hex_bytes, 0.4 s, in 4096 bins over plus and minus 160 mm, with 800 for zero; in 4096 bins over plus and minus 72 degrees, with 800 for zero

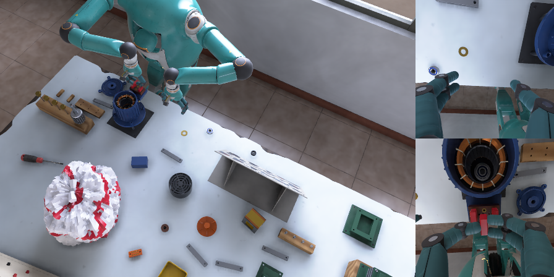R -304 1337 993, -1 100 1, -88 -1 48, 8, tips 0 -14 129, 12 11 130, -12 11 130. L -113 1378 892, -1 100 1, -88 -1 47, 91, tips 0 55 145, 12 -54 146, -12 -54 147. Base. Camera 1529, 3 89 46, 100 -4 0

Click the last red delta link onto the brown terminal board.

7FA8018397F98007F9FFF80080080080080080080080080080080080080080080045F800800800800800800800800800800800800
